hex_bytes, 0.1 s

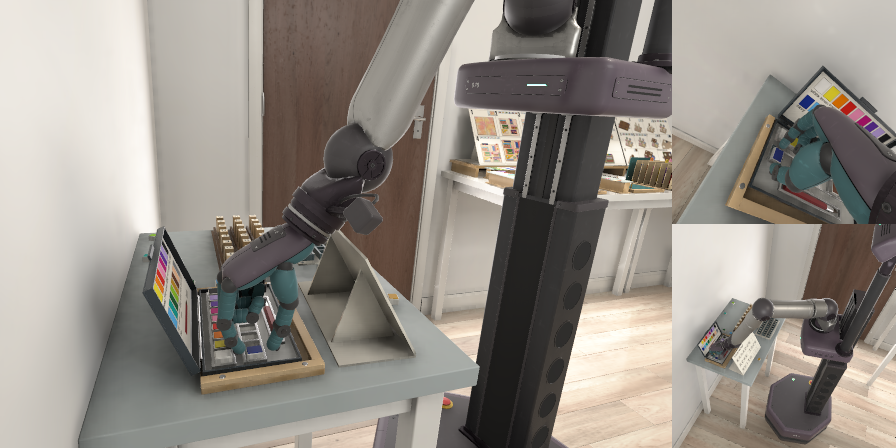R -77 267 426, 0 100 0, -96 0 -29, 12, tips 15 28 124, 15 66 125, 6 43 75, -10 40 66, -21 39 59. Base. Camera 300, 2 28 96, 100 -5 0

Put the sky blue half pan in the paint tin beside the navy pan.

7A68067B7800800800D7A8037EF800802812800800800800800800800800800800800800800
